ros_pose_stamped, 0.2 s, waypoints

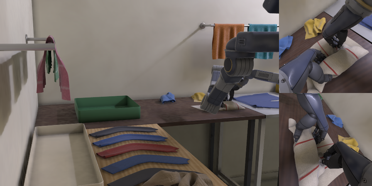R 617 -69 20, -9 8 -99, 67 74 0, 0, tips 14 41 125, 22 51 126, 4 48 126, -13 47 121, -27 49 109. L 567 15 28, -24 -15 -96, -97 9 23, 53, tips 15 -14 124, 20 -82 125, 4 -81 126, -13 -78 122, -28 -79 109. Base. Camera -1116 980 468, 95 -25 -19, -26 -97 0
right_pose: {position: {x: 0.6172, y: -0.0686, z: 0.0198}, orientation: {x: -0.360, y: -0.931, z: -0.021, w: 0.055}}
right_gripper: {position: 0.0000}
right_thumb: {thumb_x: 0.0140, thumb_y: 0.0408, thumb_z: 0.1251}
right_index: {index_x: 0.0222, index_y: 0.0512, index_z: 0.1259}
right_middle: {middle_x: 0.0045, middle_y: 0.0477, middle_z: 0.1256}
right_ring: {ring_x: -0.0127, ring_y: 0.0472, ring_z: 0.1214}
right_little: {little_x: -0.0271, little_y: 0.0489, little_z: 0.1087}
left_pose: {position: {x: 0.5667, y: 0.0151, z: 0.0285}, orientation: {x: 0.676, y: -0.723, z: -0.030, w: 0.140}}
left_gripper: {position: 0.0527}
left_thumb: {thumb_x: 0.0151, thumb_y: -0.0142, thumb_z: 0.1245}
left_index: {index_x: 0.0205, index_y: -0.0825, index_z: 0.1249}
left_middle: {middle_x: 0.0039, middle_y: -0.0813, middle_z: 0.1255}
left_ring: {ring_x: -0.0125, ring_y: -0.0780, ring_z: 0.1217}
left_little: {little_x: -0.0278, little_y: -0.0791, little_z: 0.1091}
base: {forward: 0.0000, left: 0.0000, turn_left: 0.000}

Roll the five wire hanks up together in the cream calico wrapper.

right_pose: {position: {x: 0.6172, y: -0.0686, z: 0.0196}, orientation: {x: -0.360, y: -0.931, z: -0.021, w: 0.055}}
right_thumb: {thumb_x: 0.0163, thumb_y: 0.0572, thumb_z: 0.1192}
right_index: {index_x: 0.0204, index_y: 0.0417, index_z: 0.1224}
right_middle: {middle_x: 0.0043, middle_y: 0.0432, middle_z: 0.1232}
right_ring: {ring_x: -0.0127, ring_y: 0.0476, ring_z: 0.1216}
right_little: {little_x: -0.0270, little_y: 0.0489, little_z: 0.1087}
left_pose: {position: {x: 0.5663, y: 0.0152, z: 0.0281}, orientation: {x: 0.676, y: -0.723, z: -0.030, w: 0.140}}
left_gripper: {position: 0.0488}
left_thumb: {thumb_x: 0.0150, thumb_y: -0.0164, thumb_z: 0.1244}
left_index: {index_x: 0.0205, index_y: -0.0817, index_z: 0.1249}
left_middle: {middle_x: 0.0039, middle_y: -0.0792, middle_z: 0.1254}
left_ring: {ring_x: -0.0123, ring_y: -0.0763, ring_z: 0.1216}
left_little: {little_x: -0.0278, little_y: -0.0788, little_z: 0.1091}
base: {forward: 0.0001, left: 0.0001, turn_left: 0.000}
